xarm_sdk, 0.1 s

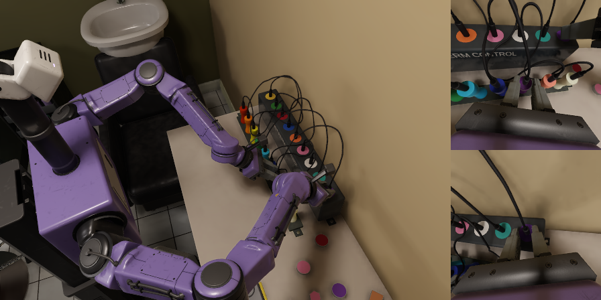R 677 -266 131, 70 9 -71, 9 -100 -3, 26. L 585 -123 109, 65 -30 -70, -42 -91 0, 26. Base. Camera 240 -655 1006, 22 60 -77, 89 -45 -10
right.set_servo_cartesian([677.3, -265.7, 131.5, -177.7, -44.9, 3.8])
right.set_gripper_position(237)
left.set_servo_cartesian([585.1, -123.0, 109.0, -179.6, -45.4, -25.3])
left.set_gripper_position(237)
base.move(0.0, 0.0, 0.0)

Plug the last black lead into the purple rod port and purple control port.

right.set_servo_cartesian([661.2, -268.5, 148.3, -177.7, -44.9, 3.7])
left.set_servo_cartesian([574.6, -117.7, 120.7, -179.6, -45.3, -25.3])
